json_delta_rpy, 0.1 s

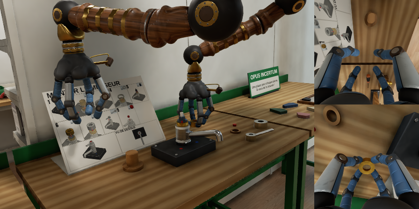R 575 -121 60, 0 0 -100, 56 83 0, 42, tips 0 -30 179, 31 0 178, 0 31 178, -31 0 178. L 589 387 219, 0 0 -100, -77 -64 0, 65, tips 0 43 179, 43 0 178, 0 -42 179, -43 0 179. Base. Camera -145 758 427, 71 -66 -24, -69 -72 -7

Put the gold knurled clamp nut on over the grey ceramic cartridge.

{"right": {"position": {"x": -10.9, "y": 10.6, "z": 14.8}, "rotation": {"roll": 0.1, "pitch": 0.0, "yaw": 6.4}, "grip": 0.14}, "left": {"position": {"x": -0.2, "y": -0.3, "z": 0.2}}}
